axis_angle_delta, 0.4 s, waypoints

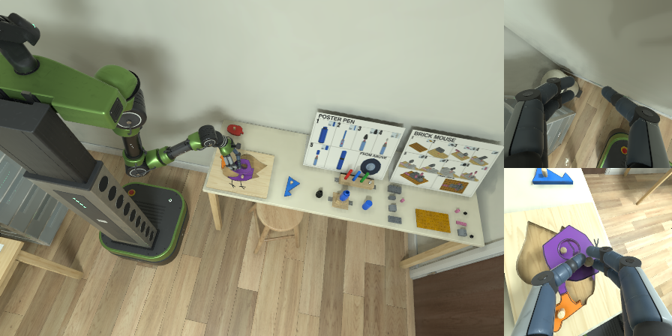R 180 -585 870, -37 -53 -77, -93 25 27, 3, tips 0 -11 146, 12 6 145, -12 12 146. L 410 411 869, 47 43 -77, 36 -89 -27, 39, tips 0 29 145, 12 -27 146, -12 -27 146. Base. Camera -502 -733 2176, 46 5 -88, 19 -98 4

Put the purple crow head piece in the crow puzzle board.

right position: -0.1 -0.1 0.0; rotation: 0.29 -0.96 0.01 0.2; gripper: 0.0; thumb: 0.0 0.5 -0.2; index: 0.0 0.0 0.0; middle: 0.0 -0.6 -0.2
left position: -0.1 -0.1 0.1; rotation: -0.59 -0.80 -0.07 0.1; gripper: 3.9; thumb: 0.0 0.0 0.0; index: 0.0 0.1 0.0; middle: 0.0 0.1 0.0
base: 4.9 2.4 -0.7
